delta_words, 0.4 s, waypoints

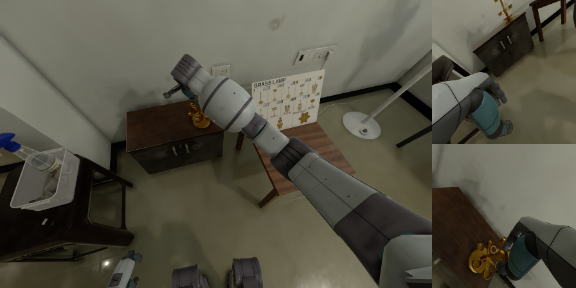R -108 549 600, 25 96 12, -43 0 90, 16, tips 21 33 153, 23 82 155, 9 56 79. L -339 878 -87, 0 100 -1, 12 -1 -99, 45, tips 21 -25 153, 30 -91 154, 6 -91 154. Base. Head -7 58. Camera 1214, 0 85 53, 100 0 0

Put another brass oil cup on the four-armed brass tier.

R left 14 down 4 away 33 tipaway 1 close 15t502511497i501490497m500500500 L tipaway 0 open 1t500500500 B500500500 E501500
